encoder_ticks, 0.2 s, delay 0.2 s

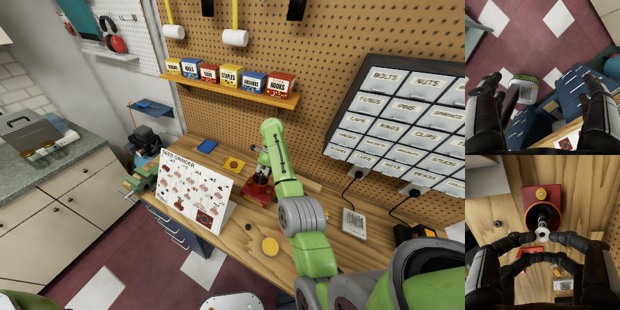R joints 1 9 78 22 54 -142 94, 573 -211 212, -2 -3 -100, 76 -64 0, 16, tips 19 -16 131, 18 17 131, -18 7 131, -18 -4 131. L joints 78 7 86 21 117 151 -132, 180 668 257, 0 0 -100, 99 15 0, 126, tips 18 74 147, 18 -74 147, -18 -74 147, -18 74 147. Torso joints 833. Base. Head -6 44. Camera 114 -6 803, 71 -7 -70, -10 -99 0
2058,2154,2931,2297,2660,430,3121,16,19,-16,131,18,17,131,-18,7,131,-18,-4,131,2939,2126,3031,2286,3381,3769,543,126,18,74,147,18,-74,147,-18,-74,147,-18,74,147,833,0,0,2048,1983,2554

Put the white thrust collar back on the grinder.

2057,2151,2925,2303,2655,436,3116,1,19,-8,126,18,6,126,-18,-3,126,-18,6,125,2938,2126,3031,2286,3381,3770,543,126,18,74,147,18,-74,147,-18,-74,147,-18,74,147,833,0,0,2048,1982,2554
